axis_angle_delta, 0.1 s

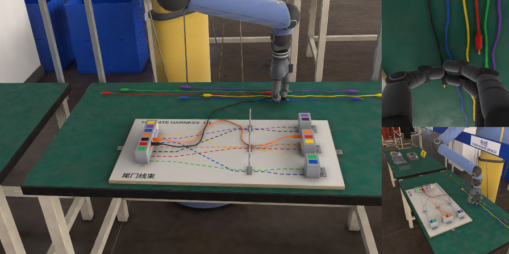R 621 -102 20, 0 0 -100, -48 88 0, 0, tips 0 -14 158, 15 5 159, -15 12 160. Base. Camera 1666 -1317 882, -68 51 -52, 62 78 -6

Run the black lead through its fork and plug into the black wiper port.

position: 0.0 0.0 0.7; rotation: -0.31 0.95 -0.03 0.1; thumb: 0.0 1.0 -0.6; index: 0.0 -0.8 -0.4; middle: 0.0 -1.1 -0.5
base: 0.0 0.0 0.0
